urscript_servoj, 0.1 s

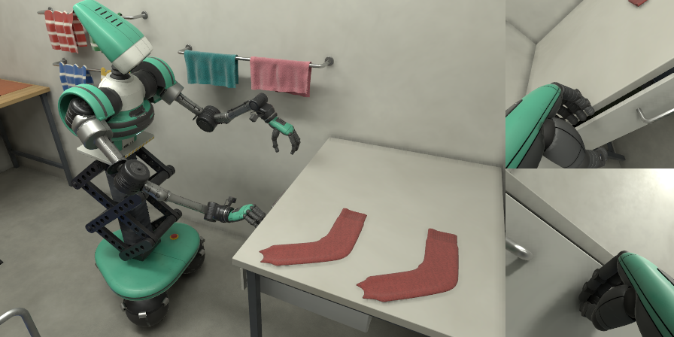R joints 65 19 -100 54 -53 -64 138, 716 -132 108, 87 -7 -49, 48 -2 87, 0, tips 14 37 123, 21 47 123, 4 45 123, -12 49 121, -27 53 109. L joints 56 12 -20 82 13 -82 17, 686 170 261, 6 1 -100, -100 1 -6, 50, tips 15 -14 124, 21 -79 125, 4 -79 125, -12 -80 122, -27 -82 110. Torso joints 183. Base. Camera 1115 -1149 976, -35 79 -50, 92 38 -4
servoj([1.1328, 0.3338, -1.7482, 0.9359, -0.9306, -1.1100, 2.4056]) # right
rq_move(255) # right
set_thumb([0.014, 0.037, 0.123]) # right
set_index([0.021, 0.047, 0.123]) # right
set_middle([0.004, 0.045, 0.123]) # right
set_ring([-0.012, 0.049, 0.121]) # right
set_little([-0.027, 0.053, 0.109]) # right
servoj([0.9814, 0.2105, -0.3407, 1.4239, 0.2268, -1.4299, 0.2880]) # left
rq_move(123) # left
set_thumb([0.015, -0.014, 0.124]) # left
set_index([0.021, -0.079, 0.125]) # left
set_middle([0.004, -0.079, 0.125]) # left
set_ring([-0.012, -0.080, 0.122]) # left
set_little([-0.027, -0.082, 0.110]) # left
set_torso([0.183])
set_base([0.000, 0.000, 0.0000])

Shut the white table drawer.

servoj([1.1348, 0.2831, -1.7518, 0.8204, -0.9468, -1.0603, 2.4627]) # right
set_thumb([0.014, 0.040, 0.122]) # right
set_index([0.022, 0.052, 0.125]) # right
set_middle([0.004, 0.049, 0.124]) # right
set_ring([-0.013, 0.051, 0.122]) # right
servoj([0.9880, 0.2071, -0.3421, 1.4073, 0.2267, -1.4234, 0.2859]) # left
rq_move(122) # left
set_base([0.000, 0.000, -0.0002])
